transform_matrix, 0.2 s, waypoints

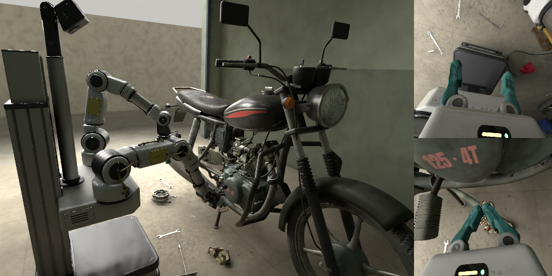R 639 -48 310, 75 16 -64, 21 -98 0, 0. L 338 34 601, 0 0 -100, 0 -100 0, 72. Camera -72 -1007 1013, 51 82 -27, 85 -52 2
right matrix: 0.628 0.214 0.748 0.639 0.136 -0.977 0.165 -0.048 0.766 -0.001 -0.642 0.310; gripper: 0.000
left matrix: 1.000 0.000 -0.002 0.338 0.000 -1.000 0.001 0.034 -0.002 -0.001 -1.000 0.601; gripper: 0.072

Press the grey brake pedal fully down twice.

right matrix: 0.628 0.214 0.748 0.639 0.136 -0.977 0.165 -0.048 0.766 -0.001 -0.643 0.304
left matrix: 1.000 0.000 -0.001 0.338 0.000 -1.000 0.001 0.034 -0.001 -0.001 -1.000 0.601
